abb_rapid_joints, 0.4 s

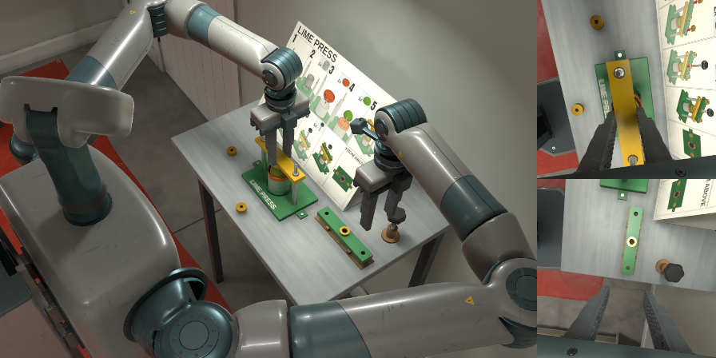R joints 96 37 -86 112 -83 95 -8, 548 -152 188, 0 0 -100, 99 -11 0, 53. L joints 97 37 -97 115 93 -85 -18, 540 151 125, 0 0 -100, 99 -10 0, 31. Torso joints 661. Base. Camera -43 -534 1078, 41 51 -76, 77 -63 -1
T_ROB_R: MoveAbsJ [96.0,36.7,-86.4,112.4,-83.0,94.8,-7.8], vmax, fine, tool0;
T_ROB_R: g_MoveTo 53.2;
T_ROB_L: MoveAbsJ [96.7,36.8,-97.2,114.8,93.3,-85.0,-18.3], vmax, fine, tool0;
T_ROB_L: g_MoveTo 31.5;
Set_torso [661.0];
Set_base [0.0,0.0,0.0];

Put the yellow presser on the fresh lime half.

T_ROB_L: MoveAbsJ [95.3,36.8,-97.8,114.9,91.6,-84.1,-18.1], vmax, fine, tool0;
T_ROB_L: g_MoveTo 0.3;
Set_base [0.0,0.2,0.0];
